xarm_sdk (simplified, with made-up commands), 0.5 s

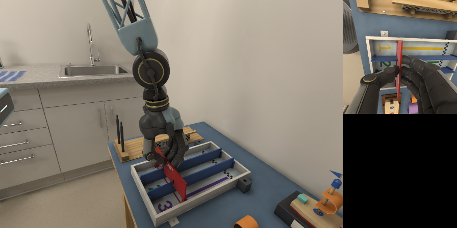R 594 -103 874, 16 -3 -99, 99 6 16, 0, tips 0 -11 175, 30 10 177, 0 10 177, -30 10 177. Camera 413 -474 1217, 41 81 -42, 90 -43 6
arm.set_servo_cartesian([594.1, -102.6, 873.7, 170.7, 2.1, 93.1])
arm.set_gripper_position(0)
arm.move_thumb(0.0, -11.3, 175.0)
arm.move_index(30.3, 9.9, 177.5)
arm.move_middle(0.0, 10.1, 177.2)
arm.move_ring(-30.3, 10.2, 177.2)

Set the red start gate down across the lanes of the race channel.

arm.set_servo_cartesian([594.9, -104.0, 863.8, 170.6, 1.0, 93.1])
arm.set_gripper_position(3)
arm.move_thumb(0.0, 10.2, 163.9)
arm.move_index(30.3, -0.3, 173.0)
arm.move_middle(0.0, 0.1, 172.8)
arm.move_ring(-30.3, -0.7, 172.6)
